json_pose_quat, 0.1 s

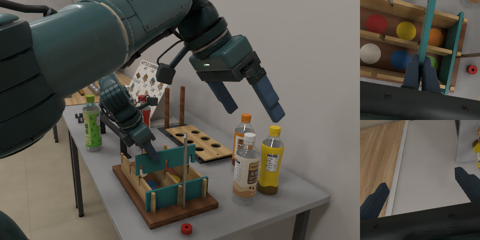R 503 -392 1117, 54 -19 -82, 5 98 -19, 110. L 474 -41 880, 50 1 -87, 1 -100 0, 7. Base. Camera 178 -758 1262, 44 83 -33, 89 -46 2
{"right": {"position": [0.503, -0.392, 1.117], "rotation": [0.285, -0.001, 0.953, -0.100], "gripper": 0.110}, "left": {"position": [0.474, -0.041, 0.880], "rotation": [0.001, -0.967, -0.007, -0.256], "gripper": 0.007}, "base": [0.000, 0.000, 0.000]}

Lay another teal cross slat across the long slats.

{"left": {"position": [0.474, -0.041, 0.874], "rotation": [0.001, -0.966, -0.007, -0.257], "gripper": 0.000}}
